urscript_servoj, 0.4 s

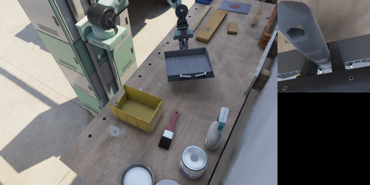R joints -87 67 -58 114 23 29 83, 637 72 1000, 40 -54 -74, 81 58 1, 22. Torso joints 816. Camera 996 -774 1824, -41 44 -80, 82 56 -11
servoj([-1.5098, 1.1715, -1.0121, 1.9899, 0.3936, 0.4999, 1.4419])
rq_move(205)
set_torso([0.816])

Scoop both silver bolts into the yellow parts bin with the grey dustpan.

servoj([-1.5215, 1.1519, -1.0807, 2.1093, 0.4246, 0.6054, 1.5302])
rq_move(254)
